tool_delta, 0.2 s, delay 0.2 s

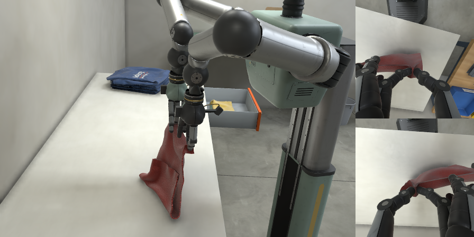R 17 554 1222, 0 100 0, 12 0 -99, 1, tips 0 -8 143, 23 78 145, 0 11 145, -23 78 145. L 65 553 1028, -1 100 0, 14 0 -99, 1, tips 0 6 144, 23 -79 145, 0 -13 145, -23 -77 145. Base. Camera 1625, 2 41 91, 100 -5 0

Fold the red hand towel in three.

R511499429500501500499t500522487i500500500m500465478r500500500 L511499428500500500499t500477486i500499500m500538477r500499500 B500500500
